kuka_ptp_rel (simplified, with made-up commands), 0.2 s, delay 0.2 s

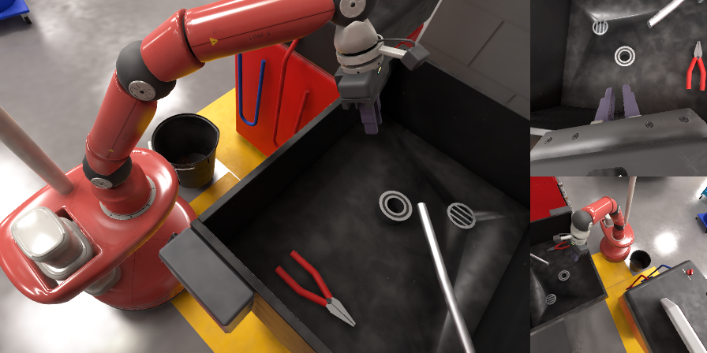R joints 49 24 1 46 -15 84 -156, 419 -477 908, 11 -49 -87, -96 -28 3, 16. Torso joints 177. Camera -9 -565 1331, 41 30 -86, 68 -73 7

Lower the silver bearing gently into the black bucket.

PTP_REL {A1 2.97, A2 2.73, A3 0.56, A4 1.53, A5 1.94, A6 -4.21, A7 -3.43}
